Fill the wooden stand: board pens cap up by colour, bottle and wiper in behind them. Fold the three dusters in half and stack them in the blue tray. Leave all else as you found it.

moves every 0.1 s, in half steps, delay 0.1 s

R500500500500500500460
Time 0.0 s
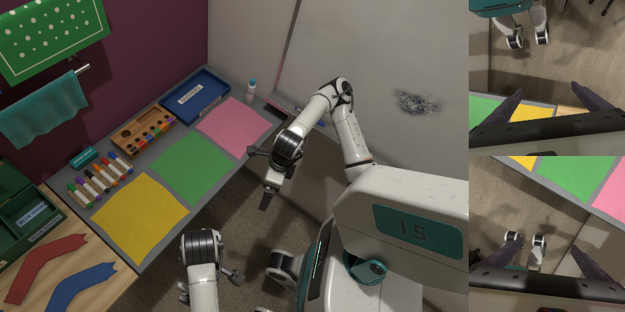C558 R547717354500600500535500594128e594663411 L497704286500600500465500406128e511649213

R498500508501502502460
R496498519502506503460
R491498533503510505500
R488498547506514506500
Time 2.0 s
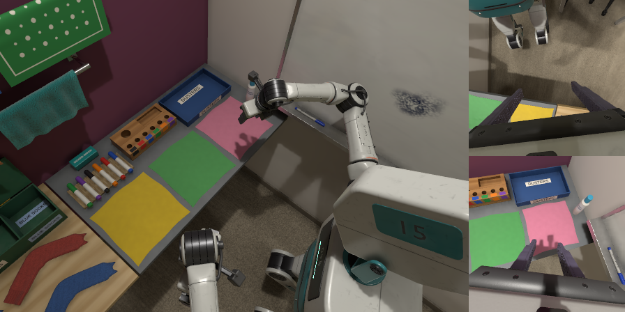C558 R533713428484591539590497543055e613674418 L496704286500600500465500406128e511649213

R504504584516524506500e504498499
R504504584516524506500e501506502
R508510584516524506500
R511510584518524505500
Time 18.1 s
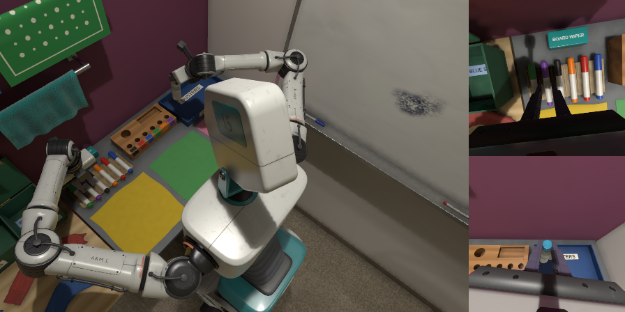C558 R460713473452571552574500568023e566671451 L390752369493600506563500578026e409674292

L496508505497500495500
L497510502497500495500
L497510502497500495500
L498508504496500498500
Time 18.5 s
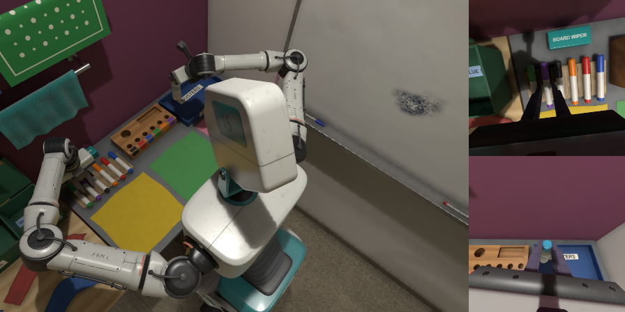C558 R460713473452571552574500568023e566671451 L389754370497600503563500578026e409675295

L498510504496500498500
L496510501
L498510501499500498500
L498510501
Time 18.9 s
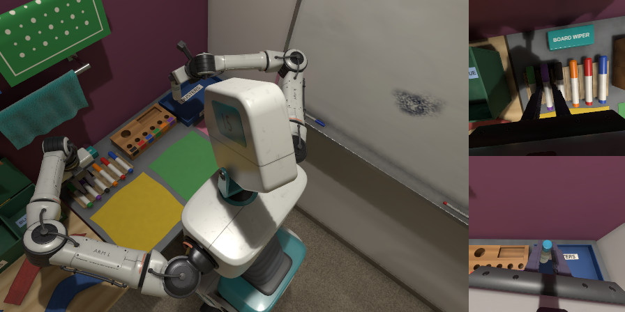C558 R460713473452571552574500568023e566671451 L388756370499600501563500578026e409677298

L498512501499500498500
L498512501
L498508501
hold
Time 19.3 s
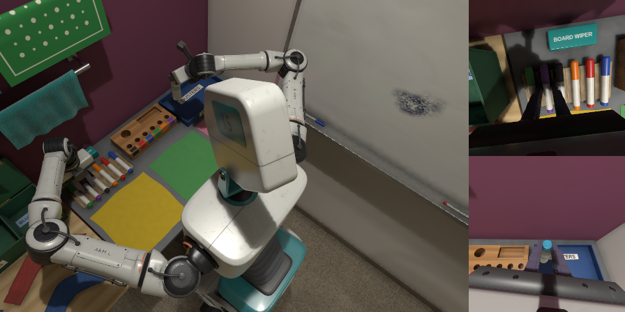C558 R460713473452571552574500568023e566671451 L388758371500600500563500578026e409678300

hold
L500500500500500500474
hold
hold
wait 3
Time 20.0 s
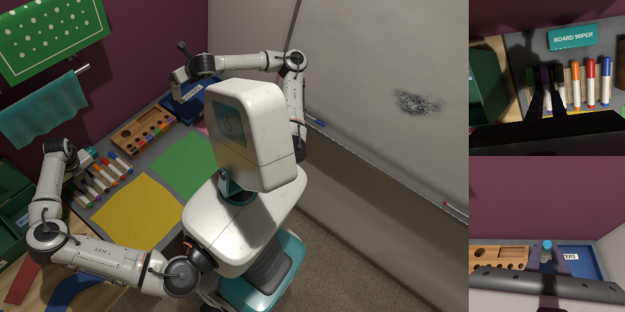C558 R460713473452571552574500568023e566671451 L388759371500600500563500578017e409679300

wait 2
L502486499
L503472498502500503500
L507462496507500507500
L509456492510500510500
